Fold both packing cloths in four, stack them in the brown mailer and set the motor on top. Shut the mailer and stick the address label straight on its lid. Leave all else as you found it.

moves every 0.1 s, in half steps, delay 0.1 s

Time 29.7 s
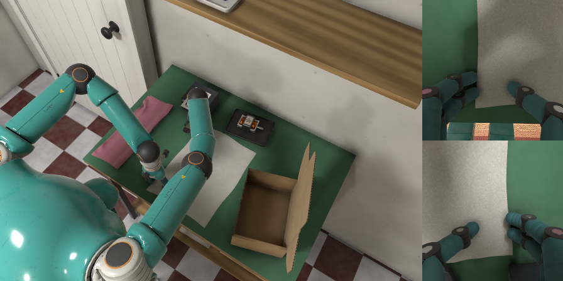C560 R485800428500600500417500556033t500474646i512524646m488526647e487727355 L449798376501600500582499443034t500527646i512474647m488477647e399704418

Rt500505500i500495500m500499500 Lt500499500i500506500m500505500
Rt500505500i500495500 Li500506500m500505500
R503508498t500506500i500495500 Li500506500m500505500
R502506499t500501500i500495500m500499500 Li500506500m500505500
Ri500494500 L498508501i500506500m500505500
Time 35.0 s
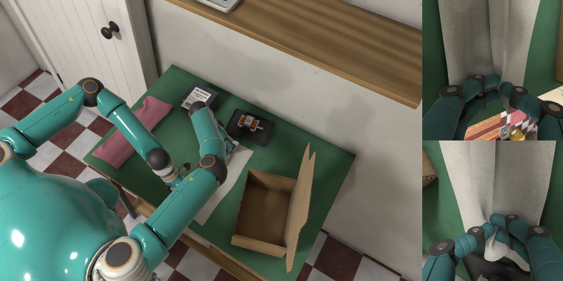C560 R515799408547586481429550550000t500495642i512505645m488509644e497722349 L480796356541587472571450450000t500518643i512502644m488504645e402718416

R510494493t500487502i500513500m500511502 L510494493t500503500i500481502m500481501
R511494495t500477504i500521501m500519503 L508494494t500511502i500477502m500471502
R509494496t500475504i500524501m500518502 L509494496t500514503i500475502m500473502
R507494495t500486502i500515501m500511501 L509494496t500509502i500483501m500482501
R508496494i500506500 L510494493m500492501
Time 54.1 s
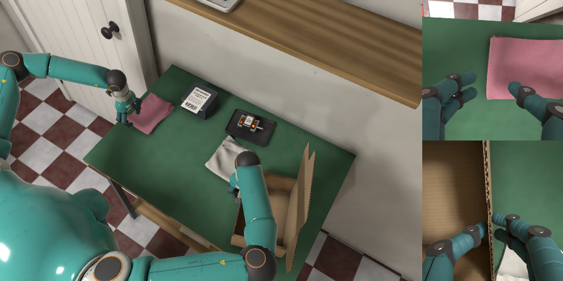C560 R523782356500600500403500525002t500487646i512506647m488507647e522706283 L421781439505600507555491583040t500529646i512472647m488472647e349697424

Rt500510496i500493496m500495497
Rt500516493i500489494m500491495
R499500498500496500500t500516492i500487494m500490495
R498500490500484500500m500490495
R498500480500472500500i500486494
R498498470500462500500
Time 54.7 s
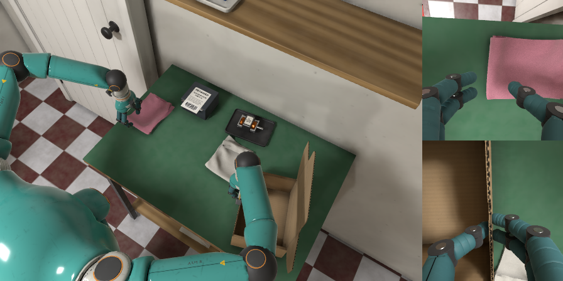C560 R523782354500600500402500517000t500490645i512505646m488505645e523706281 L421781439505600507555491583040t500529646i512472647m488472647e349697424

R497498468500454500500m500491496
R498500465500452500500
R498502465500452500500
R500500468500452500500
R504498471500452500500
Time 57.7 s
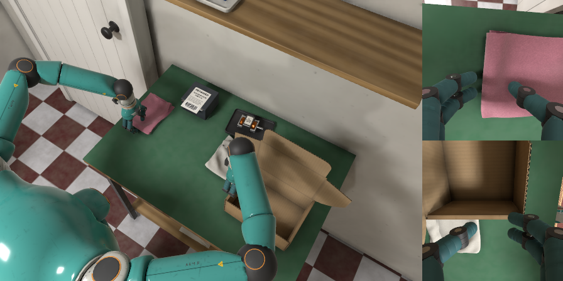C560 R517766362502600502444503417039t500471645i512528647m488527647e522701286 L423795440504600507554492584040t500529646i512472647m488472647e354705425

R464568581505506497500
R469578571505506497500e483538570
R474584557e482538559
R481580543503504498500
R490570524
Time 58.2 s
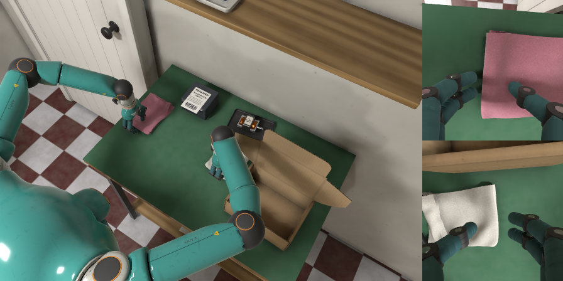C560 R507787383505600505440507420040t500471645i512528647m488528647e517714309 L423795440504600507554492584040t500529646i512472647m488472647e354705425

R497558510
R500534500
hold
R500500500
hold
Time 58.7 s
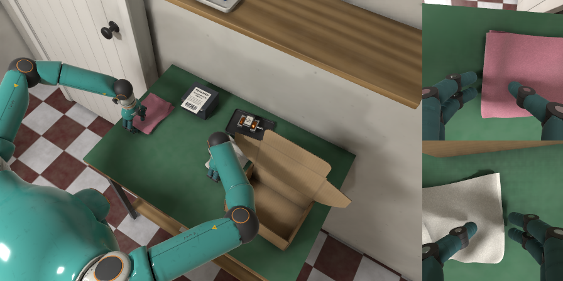C560 R507797385506600506439508421040t500471645i512528647m488528647e516718310 L423795440504600507554492584040t500529646i512472647m488472647e354705425

R498502501 L500502500
R494508502500496500500 L502508499500502500500
R491514501500492500500 L502514499500504500500
R494512502 L502514499500504500500
R498508501 L500510500
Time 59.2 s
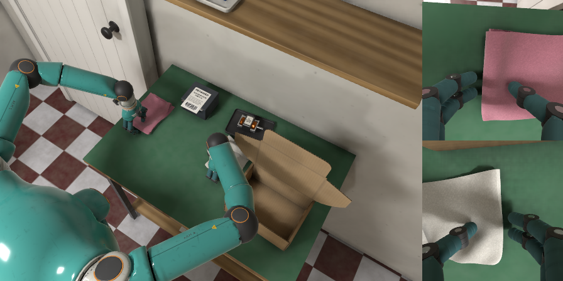C560 R505799385505600506442508419040t500471645i512528647m488528647e516719311 L423797440504600507556492583040t500529646i512472647m488472647e355706425

R500506500 L500506500
R500508500 L498506501
R500508500 L500508503
R501508502
hold
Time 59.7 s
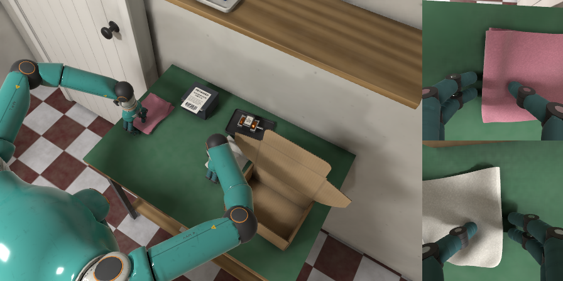C560 R505800385505600506442508419039t500471645i512528647m488528646e515720311 L423798440505600507556492582040t500529646i512472646m488472646e355707425

hold
Rt500504500i500496500m500496500 Lt500496500i500503501m500503501
Rt500505500i500495500 Lt500495500i500504501m500504501
R501506502502498499500t500505500m500496500 Lt500495500
Rt500505500i500495500m500496500 Lt500495500i500505500m500505500
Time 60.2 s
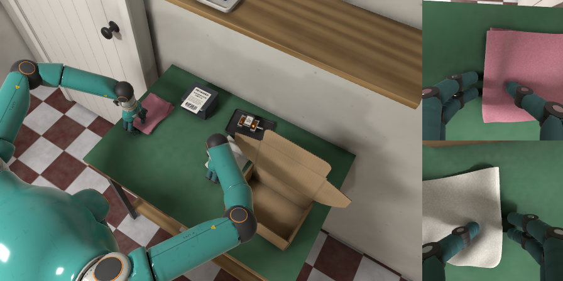C560 R505800385505600506442508419034t500475645i512527646m488526646e515720312 L423798440504600506556493582034t500525646i512473647m488474647e355707425

Rt500505500m500496500 Lt500495500i500505500m500506500
Rt500505500i500495500m500496500 Lt500495500i500506500
Rt500505500m500496500 Lt500495500
Rt500505500m500496500 L502508506t500495500i500506500m500506500
Rt500505500m500496500 Lt500495500i500506500
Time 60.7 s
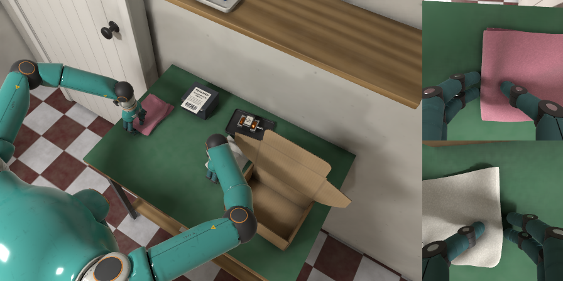C560 R505800385505600506443508418025t500482645i512526647m488521646e515720311 L423798439504600506556493582025t500518646i512477647m488475647e355707425

Rt500505500i500498500m500496500 Lt500495500i500506500
Rt500505500i500499500m500496500 Lt500495500i500506500
Rt500505500m500496500 Lt500494500i500506500
Rt500506500i500499500m500495500 Lt500494499i500506499m500507499
Rt500506499i500499500m500495500 Lt500494499i500506499m500502499
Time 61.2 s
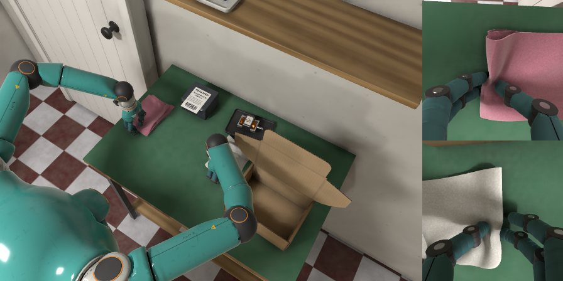C560 R505800386505600507443508418018t500487646i512528647m488516647e515720311 L423797439504600506556493582014t500511646i512485647m488475647e355707425

Rt500501499m500495500 Lt500495500i500506500
Rm500494500 Lt500495500i500506500
Rm500494500 Lt500494500i500504499m500501500
Rm500494500 Lt500497499m500501500
Rm500493499 Lt500488494i500512495m500508498
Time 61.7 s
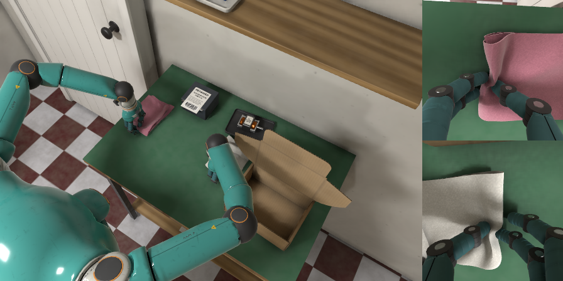C560 R505800386505600507443509419013t500488645i512527646m488510647e515720311 L423797440505600507556492582009t500507647i512486648m488476647e355707425

Rm500493499 Lt500479488i500521491m500516495
Rm500492499 Lt500474483i500526488m500520493
Rm500492499 Li500524489
Rt500506498i500496500m500493497 Lt500477485
Rt500516493i500488497m500486493
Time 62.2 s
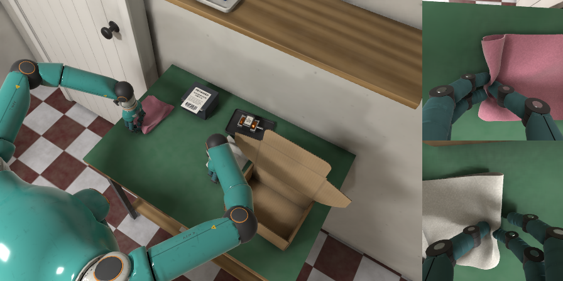C560 R505800385505600507443508418012t500488646i512526647m488507648e515720311 L424798440505600507556491582000t500503644i512489646m488487644e355707425

R503508500t500525487i500481494m500479488 Lm500510496
Rt500525486i500482494m500476487
hold
hold
hold
R504470502m500475487 L500474500
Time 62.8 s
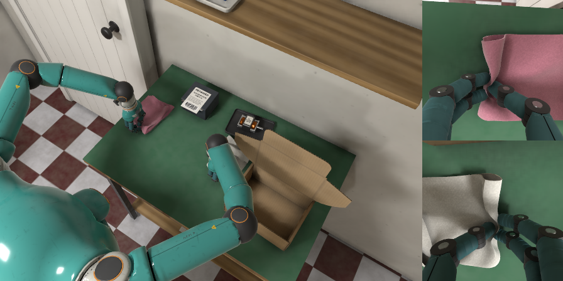C560 R505800386505600507443509418000t500495643i512514643m488507647e515720311 L424798440505600507556491582000t500503644i512489646m488487644e355707425

R505434504 L502440503
R503402505500502500500m500474487 L505410507m500510496
R495394503500504500500 L501402504500504500500
R483392504501514502500t500518489i500493497e497444500 L490400500501514502500
R466400504502526503500e492444503 L479404495502526503500
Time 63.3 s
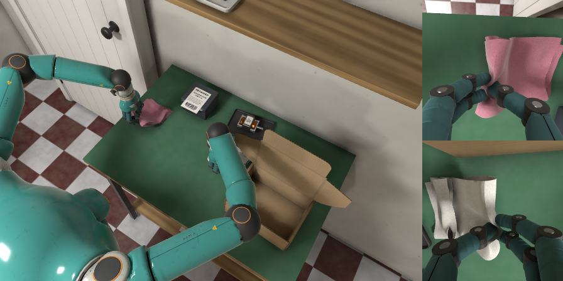C560 R506782387506600507441509419000t500498642i512511643m488507648e516712310 L424781441505600507557491582000t500502644i512490646m488487644e352699424

R446408503503540505500m500474486 L466412487503540505500
R431418502506550505500t500518489 L456420482505552504500
R424434500506556505500 L449436480506558505500
R423438498506558505500 L449440480506560505500
R424444500506560505500 L451442478505560507500
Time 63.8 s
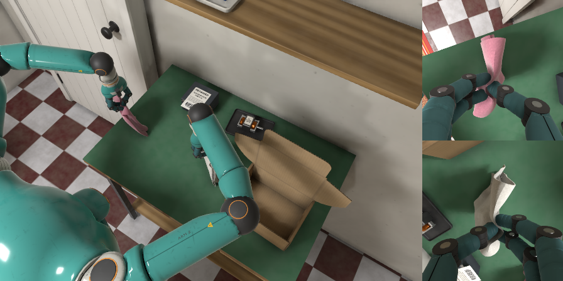C560 R489756388505599510413510453000t500498642i512511643m488507648e513697312 L413756437505599511587490548000t500502644i512490646m488487644e335686420

R424446500506560505500e477460523 L449444480505560507500e443476479
R424444500505560507500e474456526 L449444480506560505500e442476477
R424442500507560507500e471458525 L448444478506562505500
R423446498507560507500e468462527 L449444480506562505500
R421440499507560507500e461452528 L449440480506560505500
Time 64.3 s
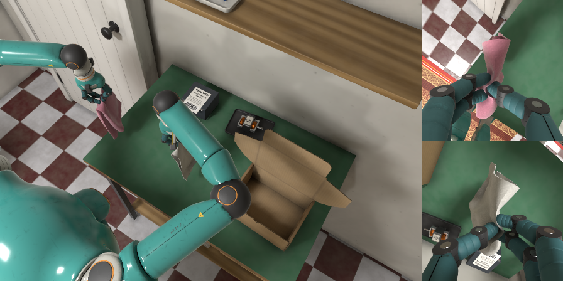C560 R470742387507599513400507501000t500498642i512511642m488507648e508689318 L400742432507599513600493499000t500502644i512490646m488487644e323682416

R421446499505560507500m500473486e457456533 L449446480505560507500
R424444500506558505500 L451444478503558505500
R437452500505546504500 L459452483503546505500
R454464501505534504500t500518489 L469464487504534502500
R476484500502518503500i500492497 L485482493501520502500
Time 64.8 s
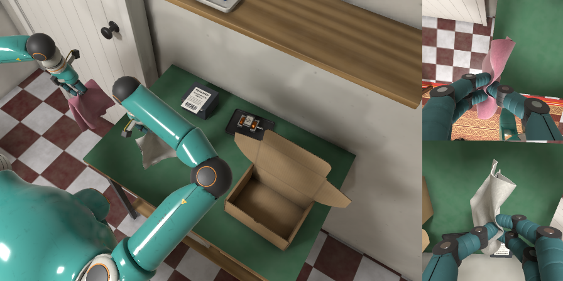C560 R450727388510598514413501550000t500498642i512511642m488507649e496677325 L387727426510598515586499450000t500502644i512490646m488487644e308680409

R493494500
hold
R503500500500500500500
hold
hold
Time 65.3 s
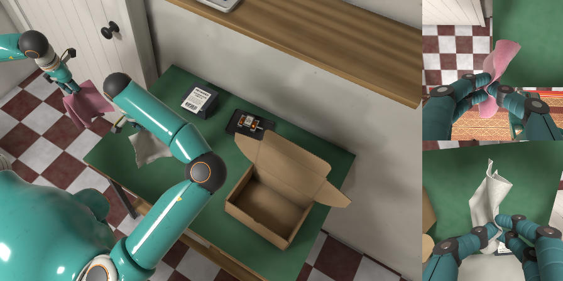C560 R447725388510598515418500557000t500498642i512511643m488507649e494675326 L385725426510598514582500442000t500502644i512490646m488487644e306681407

hold
hold
hold
hold
hold
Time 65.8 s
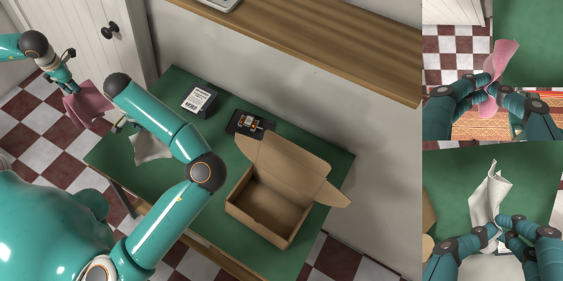C560 R447725388510598515418500557000t500498642i512511643m488507649e494675326 L385725426510598514582500442000t500502644i512490646m488487644e306681408

hold
hold
hold
hold
hold
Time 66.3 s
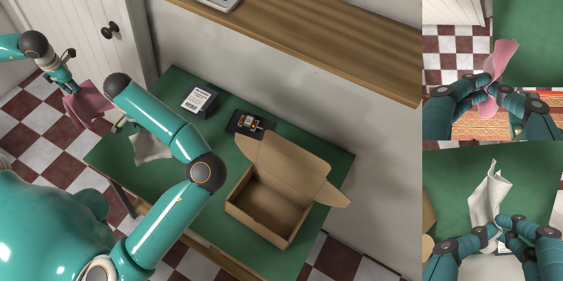C560 R447725388510598515418500557000t500498642i512511643m488507649e494675326 L385725426510598514582500442000t500502644i512490646m488487644e306681408

hold
hold
hold
hold
hold
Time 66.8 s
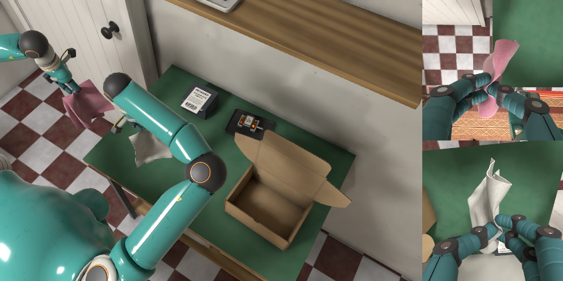C560 R447725388510598515418500557000t500498642i512511643m488507649e494675326 L385725426510598514582500442000t500502644i512490646m488487644e306681408

hold
hold
hold
hold
hold
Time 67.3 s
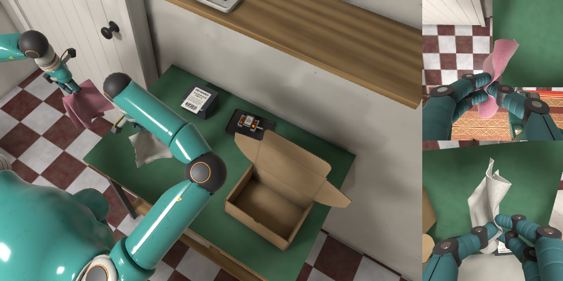C560 R447725388510598515418500557000t500498642i512511643m488507649e494675326 L385725426510598514582500442000t500502644i512490646m488487644e306681408

hold
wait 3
B501499500
B501496500
R500500500 B502492500
B503488500
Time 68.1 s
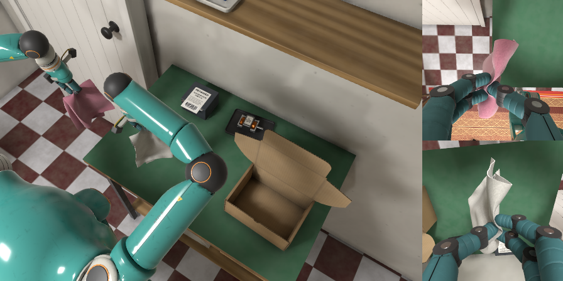C560 R449725387510598514418500557000t500498642i512511643m488507649e496675326 L386725425510598514582500442000t500502644i512490646m488487644e308681407

B504485500
B504482500
B505479500
B506475500
B507472500
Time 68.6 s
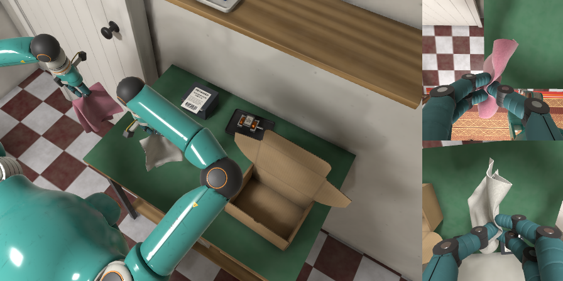C560 R458725383510598515418500557000t500498642i512511643m488507649e506675322 L396725421511598514582500442000t500502644i512490646m488487644e318681403

B508470500
B508468500
B508466501
B509465501
B510463500
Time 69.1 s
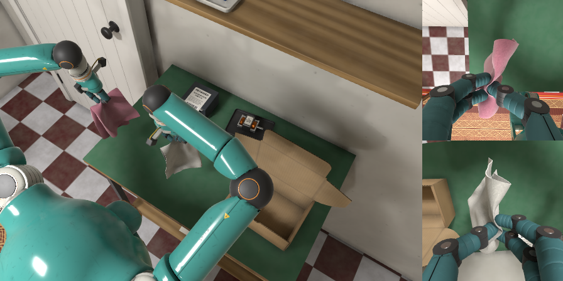C560 R475725377510598515418500557000t500498642i512511643m488507649e523675315 L413725415510598514582500443000t500502644i512490646m488487644e335681396

B509462500
B509461500
B510462500
B510461500
B510461500
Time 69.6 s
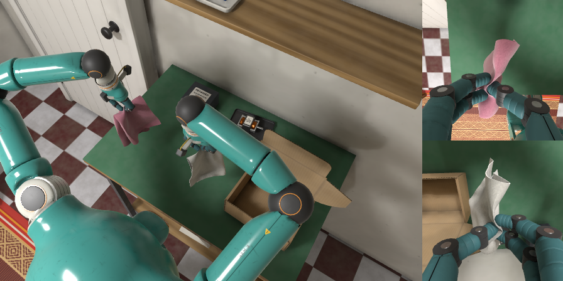C560 R496725369510598515418500557000t500498642i512511643m488507649e543675308 L433725407510598514582500443000t500502644i512490646m488487644e355681389

B510462500
L499500498 B509462500
B509463501
B509465501
B508468500
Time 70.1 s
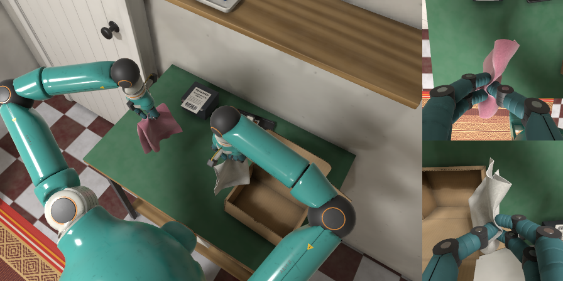C560 R515725361510598515418500557000t500498642i512511643m488507649e562675300 L453725399510598515582500443000t500502644i512490646m488487644e374681381

B507470500
B507472500
B507474500
B506477500
B505480500
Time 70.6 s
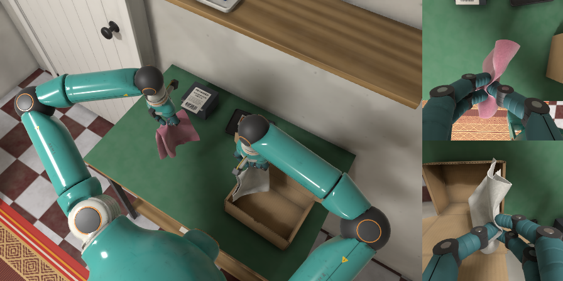C560 R530725356510598515418500557000t500498642i512511643m488507649e576675295 L467725394510598514582500443000t500502644i512490646m488487644e388681376

B504484500
B503487500
B502490500
B501494500
hold
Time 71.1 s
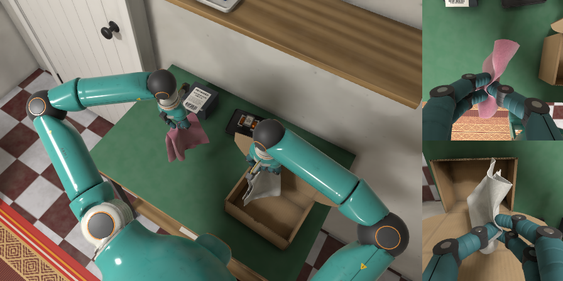C560 R536725353510598515418500557000t500498642i512511643m488507649e582675292 L473725391510598514582500443000t500502644i512490646m488487644e394681373

hold
hold
hold
hold
hold
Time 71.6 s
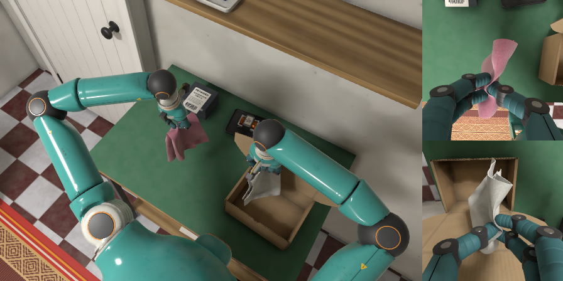C560 R535725354510598515418500557000t500498642i512511643m488507649e582675293 L473725391510598514582500443000t500502644i512490646m488487644e394681373

hold
hold
hold
hold
hold
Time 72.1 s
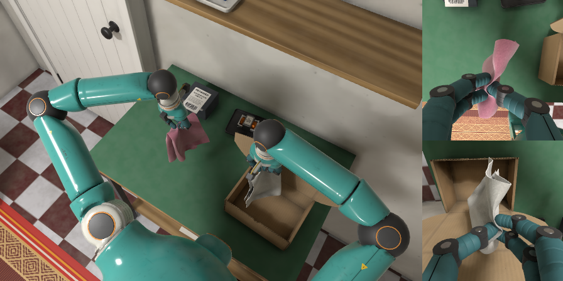C560 R535725354510598515418500557000t500498642i512511643m488507649e582675293 L473725391510598514582500443000t500502644i512490646m488487644e394681373

R508528514490502507500
R511558529481504515500
R498580533487504516500
R481586528498502511500
R465584527505500507500e492542527
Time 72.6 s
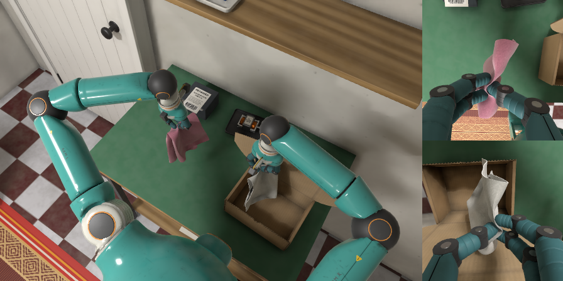C560 R535740360500600506419497559000t500498642i512511643m488507649e583686299 L473725392510598514582500443000t500502644i512490646m488487644e394681373

R459578529505498507500e486538529
R469572522503500505500e490538524
R485570513e496536515
R516558491498500497500
R540548470493500490500
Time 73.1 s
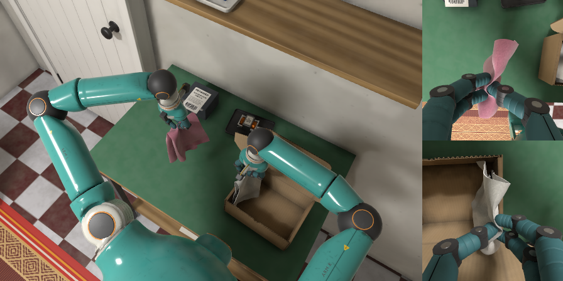C560 R528758364497600508419493558000t500498642i512511643m488507649e580694304 L473725391510598514582500443000t500502644i512490646m488487644e394681373

R553548461491502487500
R554546462490502485500
R553546463489500484500
R551548465487500482500
R551550465487502482500e508510494
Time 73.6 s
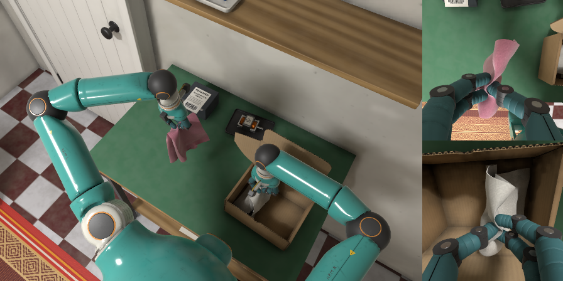C560 R544772353512599498420511559000t500498642i512511643m488507649e586700300 L473725391510598514582500443000t500502644i512490646m488487644e394681373

R551552465487502482500e505510497
R548554467486502480500
R543558468486502480500
R538554474487500482500
R531548478489500484500
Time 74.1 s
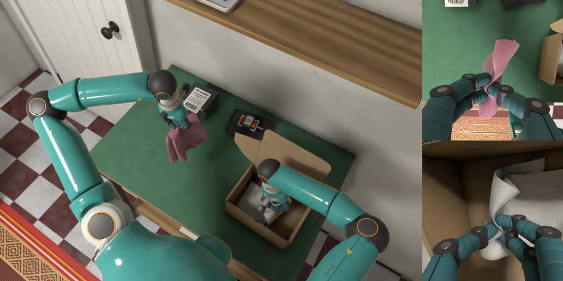C560 R557787343529595486424532557000t500498642i512511643m488507649e587705300 L473725391510598514582500443000t500502644i512490646m488487644e394680373

R525540483491502487500
R521534485493502490500
R511518492497500495500
hold
R500500500
